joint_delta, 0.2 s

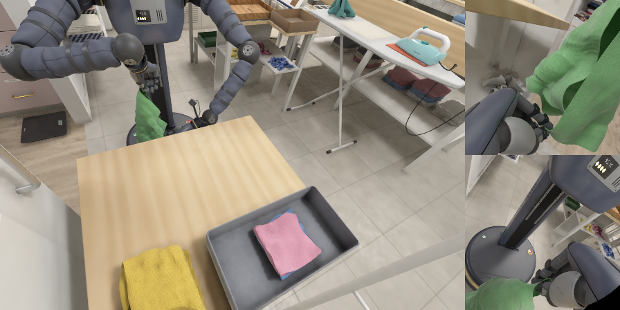R joints 67 33 -65 105 113 -105 -84, 375 -105 908, 0 0 -100, -94 34 0, 0, tips 15 50 122, 23 53 126, 4 47 125, -13 47 122, -28 49 110. L joints 64 22 -126 78 36 26 94, 385 -64 662, -56 -66 -50, -77 64 1, 0, tips 14 -50 122, 22 -55 127, 3 -46 123, -13 -47 122, -28 -49 109. Torso joints 627. Base. Camera 1080 -160 1389, -52 36 -77, 44 89 12

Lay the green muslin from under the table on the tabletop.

R496508504506499514520500t506534478i496474487m502488493l500501500 L499514510521503479487500t507468480i497527487m503508495r500499500l500500500
